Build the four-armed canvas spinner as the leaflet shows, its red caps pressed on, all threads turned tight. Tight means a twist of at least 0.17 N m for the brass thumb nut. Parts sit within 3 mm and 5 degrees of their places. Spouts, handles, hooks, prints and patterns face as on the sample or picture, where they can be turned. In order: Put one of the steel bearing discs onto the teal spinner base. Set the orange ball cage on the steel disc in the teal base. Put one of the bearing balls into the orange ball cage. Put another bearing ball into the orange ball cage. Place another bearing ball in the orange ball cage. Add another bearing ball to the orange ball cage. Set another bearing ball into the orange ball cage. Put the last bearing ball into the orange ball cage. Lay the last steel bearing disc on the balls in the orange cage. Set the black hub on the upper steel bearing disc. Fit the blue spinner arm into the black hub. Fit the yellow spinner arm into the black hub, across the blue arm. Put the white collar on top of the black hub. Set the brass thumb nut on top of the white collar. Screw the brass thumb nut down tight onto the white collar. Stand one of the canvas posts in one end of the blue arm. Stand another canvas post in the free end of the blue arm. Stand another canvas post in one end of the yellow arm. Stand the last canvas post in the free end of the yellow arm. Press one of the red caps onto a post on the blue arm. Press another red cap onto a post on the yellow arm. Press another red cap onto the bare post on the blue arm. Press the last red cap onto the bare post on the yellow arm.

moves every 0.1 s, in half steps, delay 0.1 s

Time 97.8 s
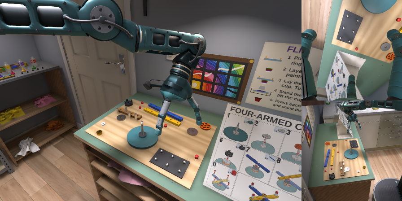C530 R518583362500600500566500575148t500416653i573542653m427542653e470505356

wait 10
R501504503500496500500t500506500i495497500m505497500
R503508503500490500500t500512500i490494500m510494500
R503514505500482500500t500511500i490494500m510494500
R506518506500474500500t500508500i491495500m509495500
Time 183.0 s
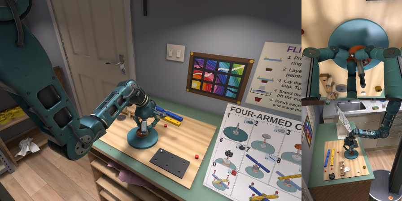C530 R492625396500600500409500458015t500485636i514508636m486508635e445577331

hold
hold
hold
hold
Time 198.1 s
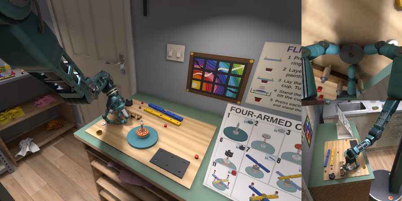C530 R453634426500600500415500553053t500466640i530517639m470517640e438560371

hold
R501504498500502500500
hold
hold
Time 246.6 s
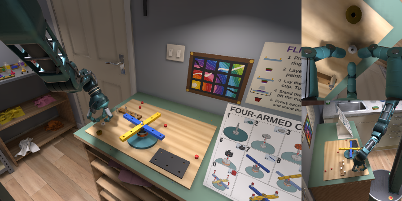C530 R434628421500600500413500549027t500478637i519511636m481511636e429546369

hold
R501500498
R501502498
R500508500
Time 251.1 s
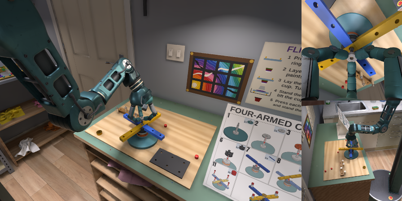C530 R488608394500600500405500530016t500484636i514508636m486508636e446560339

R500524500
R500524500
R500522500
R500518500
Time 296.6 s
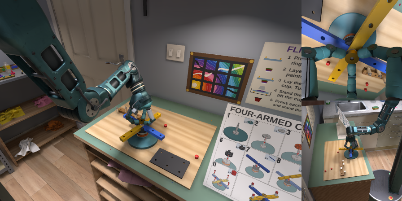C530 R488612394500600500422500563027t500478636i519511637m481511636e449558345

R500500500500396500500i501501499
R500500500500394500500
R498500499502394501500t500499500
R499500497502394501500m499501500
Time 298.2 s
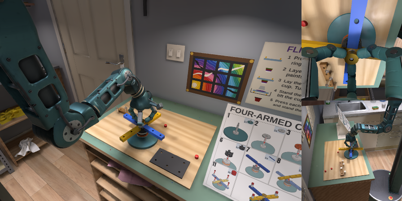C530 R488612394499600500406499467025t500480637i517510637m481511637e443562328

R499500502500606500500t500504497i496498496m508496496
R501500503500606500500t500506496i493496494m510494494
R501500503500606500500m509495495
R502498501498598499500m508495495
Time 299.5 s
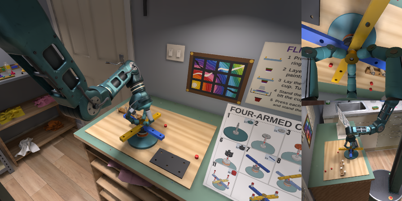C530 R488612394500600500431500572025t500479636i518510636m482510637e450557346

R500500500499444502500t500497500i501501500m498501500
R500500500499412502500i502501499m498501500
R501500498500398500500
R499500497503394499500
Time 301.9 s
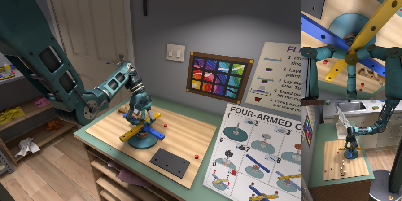C530 R488613394500600500425500566023t500480636i517510636m483510636e449558345

R502498501499504502500
hold
hold
R502498501502498501500t500503499i495497497m506496497
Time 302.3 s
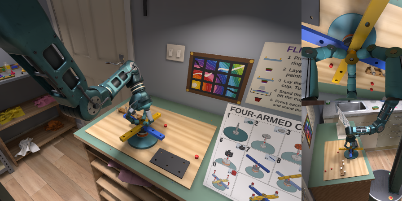C530 R488613394500600499433501574023t500480636i517510636m483510636e450557347

R502498501502496501500t500501499i498499499m502499499
R502498501502492501500t500499500i501500500m499500500
R502498501502488501500t500499500m499501500
R502498501502482501500t500498500i501501500m498501500
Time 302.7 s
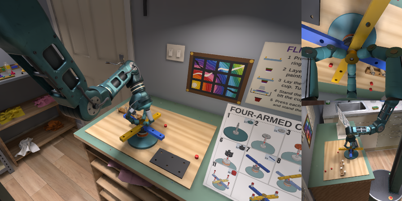C530 R488612394500600500431501572025t500479636i518510637m482510637e450557346

R500500500499470502500t500497499i501501499m498501499
R500502500499442502500t500497500i501501499
R500500500500414500500
R499500497500400500500
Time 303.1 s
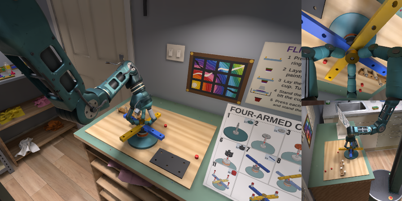C530 R488612394499600500415500553030t500476636i520511636m480512636e448559343

R499500497502398501500
R501500498502398501500i501500500m499500500
R501500498502398501500
R500500500502396501500
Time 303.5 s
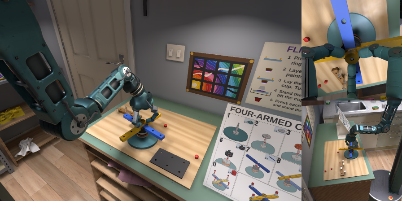C530 R488612394499600500401499490031t500476636i520512636m480512636e444562331

R500500500501404498500
R502500501501440496500
hold
hold
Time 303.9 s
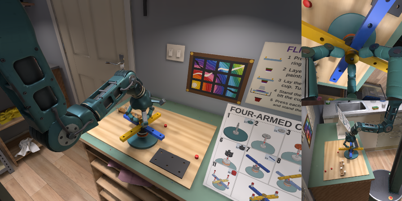C530 R488612394500600500433500426032t500475636i521512636m479512636e442562325

hold
R500502500t500505500i496498500m504498500
R501504498499502502500
R501504498t500504500i496498500
R500502500500506500500t500499500i496498500m499500500
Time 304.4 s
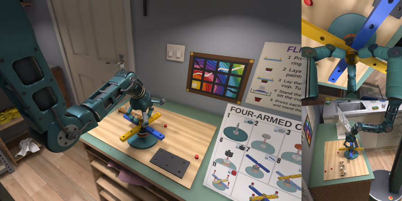C530 R488613394500600500434500425028t500478636i519511636m481511636e442562325

R500502500500516500500t500502498i495497497m505497497
R500502500500528500500t500510494i486492490m515491490
R500500500500554500500t500515490i481489484m520488484
R500500500500578500500t500512492i483490487m518489487
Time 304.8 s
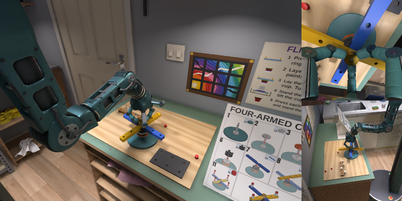C530 R488613394500600500428500431024t500480635i516509636m482510636e442562326

R500498500500590500500
R500498500500588500500
R501498503501556498500t500513492i483490486m518489486
R502498501501522498500t500514490i481489483m521488483
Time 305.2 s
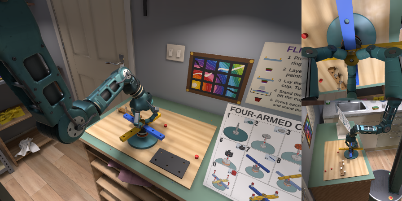C530 R488613394499600500401499488021t500481635i516509635m483510635e444562332

Rt500516489i478488481m523487481
Rt500517488i477487480m524486479
R502498501499502502500
R502498501499512502500
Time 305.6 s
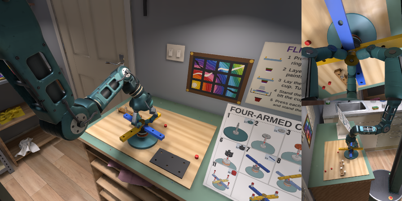C530 R488613394500600500400500497021t500482635i516509635m483510635e444561333

R502498501500524500500
R502498501500532500500
R502496501500532500500
R502496501500522500500
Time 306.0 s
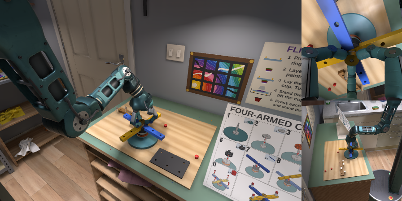C530 R488613394500600500401500511021t500482635i516509635m483510635e445561335

hold
hold
R502498501500514500500
R502498501500526500500
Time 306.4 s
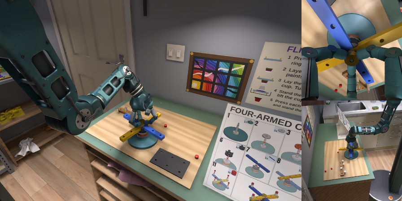C530 R488613394500600500402500519021t500482635i516509635m483510635e445560337

R502496501500532500500
R501496503500534500500
R501498503500524500500
hold
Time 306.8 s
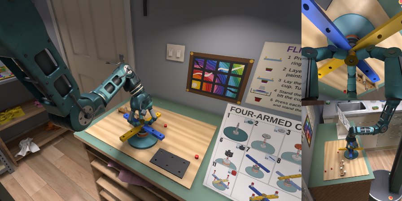C530 R488613394500600499407500537021t500481635i515509635m483510635e446560340

R504496501
hold
Rt500513491i484491486m519488485
Rt500505497i494496496m508495496
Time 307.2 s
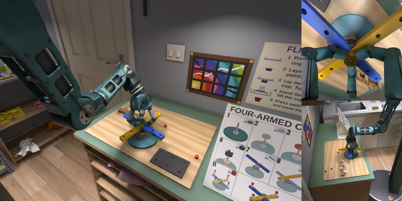C530 R488613394500600500409500540021t500481635i514508635m482510635e447560340

R503498503t500499500i499500500m501500500
R503498503t500499500i501500500m501500500
Rt500498499i501500499m500500499
Rt500498499i501500499m499500499
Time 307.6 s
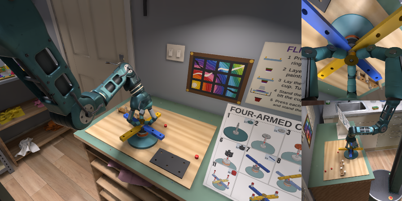C530 R488613394500600500409500541025t500480636i516509636m480511636e447559340

Rt500495500i504502499m497502499
Rt500496501i505503499m497502500
Ri505503500m498501501
Rt500499501i503502501m500500501
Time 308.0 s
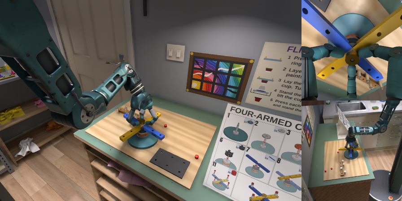C530 R488613394500600500409500542034t500475635i521512635m478513635e447559341

Ri501500501
R500492500
R500482500
R500478500
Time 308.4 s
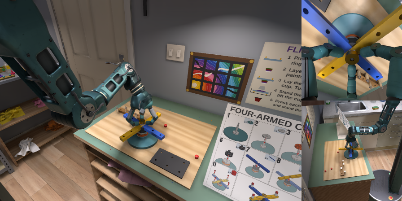C530 R488612394500600500409500542035t500474636i523513636m478513636e447559341

R500480500
hold
R500496500
hold
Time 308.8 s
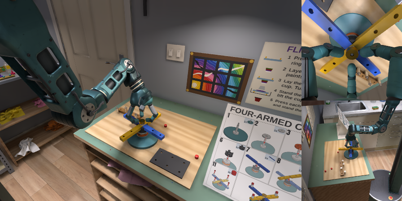C530 R488609394500600500409500542035t500474636i523513636m478513636e447559341

hold
R495496509502498501500t500503500i498499500m502499500
R489490522502496501500t500505500i496498500m504498500
R479488544500494500500i496498500m504498500
R468490563500490500500t500503500i496498500m504498500
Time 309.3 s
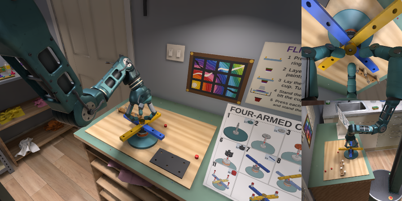C530 R486607397500600500408500540029t500478636i520512636m480511636e447559342

R460490582500486500500t500500499i497498498m503498498
R457488591500486500500t500506496i490494494m510494494
R454488592500486500500t500499500i499499500m501499500
R454488592499486502500t500504498i494497497m506497497
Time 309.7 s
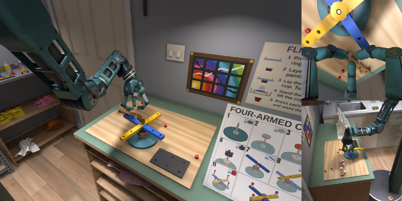C530 R478605415500600500405500531016t500482634i513508633m487507633e447554354

R454488592501486503500t500499502i504502503m496502503
R454488592502486501500
R459490585500486500500t500498502
R461490578500488500500t500499501
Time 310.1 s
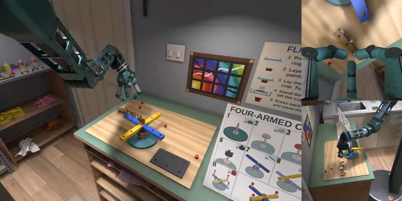C530 R467603434500600500402500521020t500481636i516509635m485509635e444545371

R470492558502490501500
R482496536502494501500
R492498516
hold
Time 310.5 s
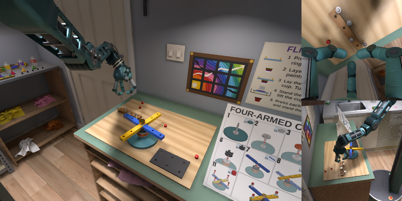C530 R461601446500600500401500515022t500481636i517510636m484509636e441534382

hold
hold
hold
R500502500
R500510500e501512498
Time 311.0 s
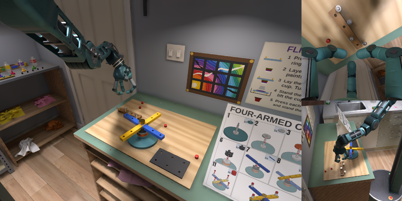C530 R461601446499600500401499515022t500481636i517510636m484509636e441533383

R500524500e499528497
R501540498e501540498
R500552500e500542500
R500554500e499542502
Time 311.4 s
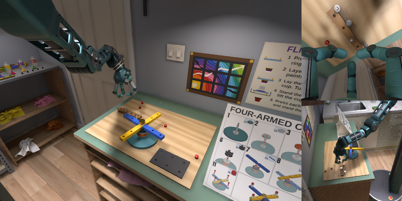C530 R461605446499600500401499515022t500481636i517510636m484509636e441538383

R500546500e500542500
R500540500e500542500
R500536500e501544498
R500522500e499540497
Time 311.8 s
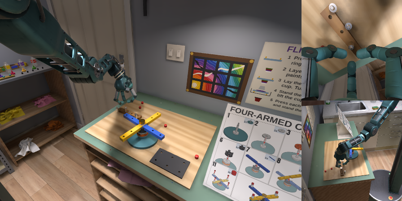C530 R461617446499600500401499515022t500481636i517510636m484509636e441547383

hold
hold
hold
hold
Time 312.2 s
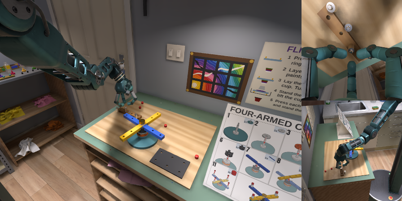C530 R461620446499600500401500515022t500481636i517510636m484509636e441552383

hold
R501512503
R501524503501498498500
R499536502
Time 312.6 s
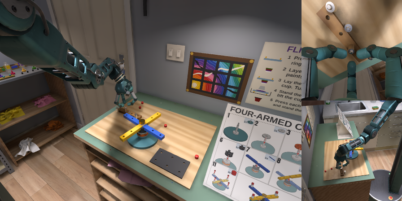C530 R462622446500600500401500515022t500481636i517510636m484509636e441552383

R499540502
R501534503
R502524501
R500512500
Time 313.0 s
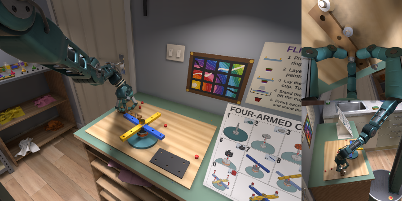C530 R461628446500600500401500514022t500481636i517510636m484509636e441548387

hold
hold
hold
Rt500505500i496498500m504498500
hold
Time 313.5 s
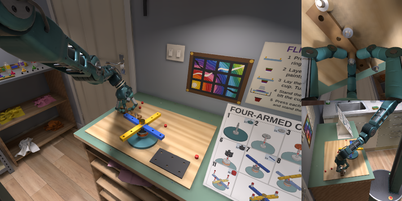C530 R461630446500600500401500514021t500481636i517510636m484509636e441546388

Rt500505500i496498500m504498500
Rt500504500i496498500m504498500
Rt500499500i498499500m500500501
Rt500502498i496498497m504498497
Rt500506495i492495493m508495493
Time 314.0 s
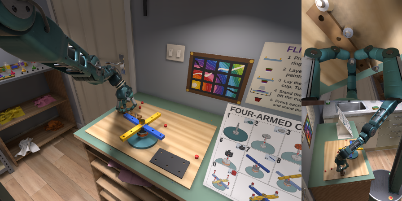C530 R461630446500600500401500514012t500486637i513507637m488507637e441546388

Rt500509494i489494491m512493491
Rt500507495m511494492
R500498500i490494493
R500488500
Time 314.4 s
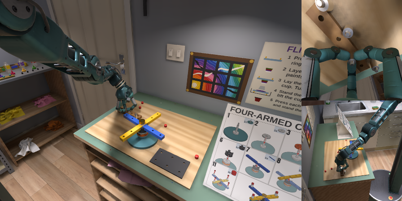C530 R461630446500600500401500514010t500487635i512507635m489507635e441546388

R500476500
R502468494
R504464482500498500500
R505460466500496500500
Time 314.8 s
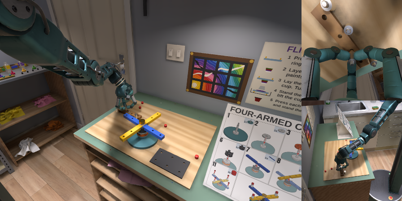C530 R462626446500600500401500514010t500487635i512507635m489507635e441551385

R509458448500492500500
R511456434500490500500
R514450420497490501500
R515448410497488501500
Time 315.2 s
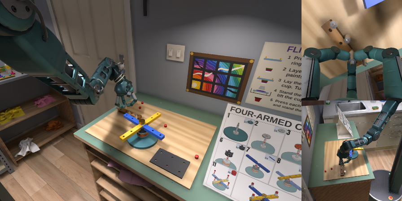C530 R463617436500600501400500509010t500487635i512507635m489507635e441563371

R515458412500488500500
R513474422500490500500
R511490441498494499500
R508502458498496499500
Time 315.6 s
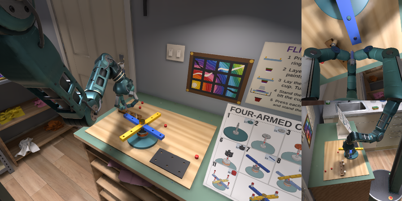C530 R466608420500600501400500502010t500487635i512507635m489507635e442573356

R504506480
R502504494
hold
hold
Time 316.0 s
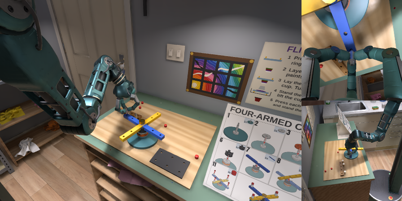C530 R468608412500600500400500499010t500487635i512507635m489507635e442575351

R501502503499500504500t500511492i484490486m516490486
R501506504500500506500t500517487i478487478m522487477
R501512504i477487478m523487477
R501516503
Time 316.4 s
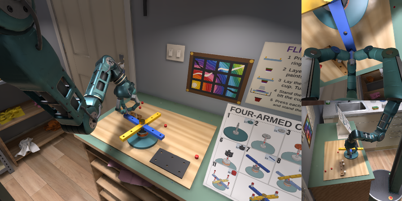C530 R468609413498600500400498499010t500487635i512507635m489507635e443575352

R500514500497498497500
R498510499496498494500i477487477
R497508501494500492500
R499510502494500494500
